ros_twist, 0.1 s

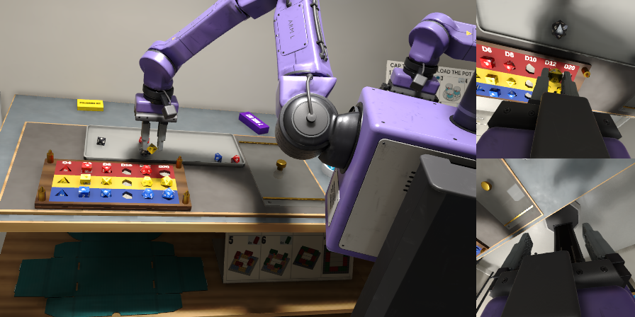R 358 19 1114, 0 0 -100, 0 -100 0, 94. L 305 568 941, 1 0 -100, 40 -92 0, 26. Base. Camera -661 319 1519, 86 3 -50, 15 -97 19

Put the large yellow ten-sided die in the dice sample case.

right_twist: {linear: {x: 0.000, y: 0.000, z: 0.000}, angular: {x: 0.00, y: 0.00, z: 0.00}}
right_gripper: {position: 0.094}
left_twist: {linear: {x: -0.119, y: 0.037, z: -0.005}, angular: {x: 0.03, y: 0.05, z: -1.34}}
left_gripper: {position: 0.021}
cmd_vel: {linear: {x: 0.000, y: 0.000}, angular: {z: 0.00}}
